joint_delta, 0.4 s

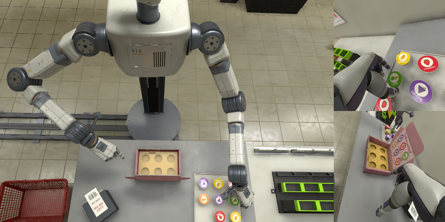R joints 22 62 -45 122 67 -51 -15, 410 -193 963, 0 0 -100, 50 87 0, 72, tips 15 -12 123, 15 106 124, 6 44 75, -10 40 66, -21 39 60. L joints 27 29 -21 70 7 -62 60, 648 392 865, 8 -9 -99, -73 -68 0, 37, tips 15 -11 124, 15 -83 125, 6 -44 75, -10 -40 66, -22 -39 60. Torso joints 835. Base. Camera 635 17 1987, -38 5 -92, 4 100 4

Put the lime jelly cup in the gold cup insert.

R500500500501500500500499t500500500i500500500m500499500r500500500l500500500 L498484495453484543507499t500500500i500500500m500500500r500500500l500500500 B500500500
